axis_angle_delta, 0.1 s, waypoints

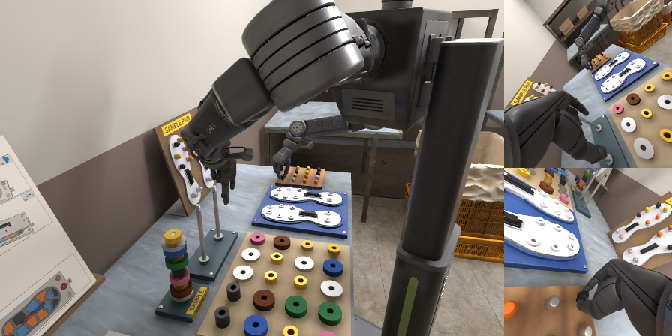R 463 -155 36, 0 -1 -100, 27 96 -1, 5, tips 13 27 104, 13 51 105, 5 37 58, -8 34 51, -17 33 47. L 264 341 238, 0 0 -100, -54 84 0, 38, tips 13 -5 104, 12 -73 105, 5 -36 63, -9 -33 55, -18 -33 50. Base. Camera -195 779 572, 61 -69 -40, -76 -65 -3

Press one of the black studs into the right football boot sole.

right position: -0.8 1.5 2.3; rotation: 0.61 0.76 -0.22 0.5; gripper: 0.0; thumb: 0.1 1.2 -0.4; index: 0.2 -1.2 -0.4; middle: 0.0 0.0 -0.1; ring: 0.0 0.0 -0.1; little: 0.0 0.0 0.0
left position: 0.0 -0.1 0.0; rotation: -0.76 -0.41 -0.50 0.4; gripper: 3.8; thumb: 0.0 0.1 0.0; index: 0.0 -0.1 0.0; middle: 0.0 0.0 0.0; ring: 0.0 0.0 0.0; little: 0.1 0.0 -0.1
base: 0.0 0.0 0.0
